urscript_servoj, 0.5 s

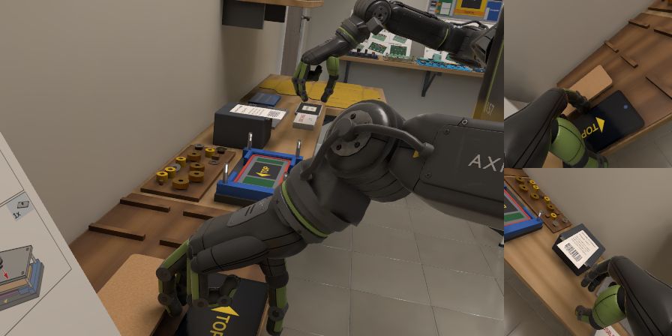R joints 132 97 -121 127 82 -66 18, 382 -365 113, -1 0 -100, 97 25 -1, 30, tips 15 24 125, 24 69 126, 6 69 126, -10 40 66, -21 39 59. L joints 84 88 -96 130 51 -54 54, 404 339 27, 3 0 -100, -100 1 -3, 84, tips 15 3 124, 24 -96 125, 7 -96 125, -10 -40 65, -21 -39 59. Torso joints 335. Base. Camera 330 717 327, 15 -92 -35, -98 -20 10
servoj([2.2995, 1.6981, -2.1079, 2.2110, 1.4293, -1.1573, 0.3125]) # right
rq_move(175) # right
set_thumb([0.015, 0.024, 0.125]) # right
set_index([0.024, 0.069, 0.126]) # right
set_middle([0.006, 0.069, 0.126]) # right
set_ring([-0.010, 0.040, 0.066]) # right
set_little([-0.021, 0.039, 0.059]) # right
servoj([1.4694, 1.5436, -1.6796, 2.2752, 0.8899, -0.9499, 0.9491]) # left
rq_move(31) # left
set_thumb([0.015, 0.003, 0.124]) # left
set_index([0.024, -0.096, 0.125]) # left
set_middle([0.007, -0.096, 0.125]) # left
set_ring([-0.010, -0.040, 0.065]) # left
set_little([-0.021, -0.039, 0.059]) # left
set_torso([0.335])
set_base([0.000, 0.000, 0.0000])

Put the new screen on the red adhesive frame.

set_middle([0.006, 0.070, 0.126]) # right
set_ring([-0.010, 0.040, 0.065]) # right
servoj([1.4497, 1.5404, -1.6918, 2.2732, 0.8565, -0.9312, 0.9693]) # left
set_index([0.024, -0.097, 0.125]) # left
set_middle([0.007, -0.097, 0.125]) # left
set_ring([-0.010, -0.040, 0.066]) # left
set_base([0.000, 0.000, -0.0003])
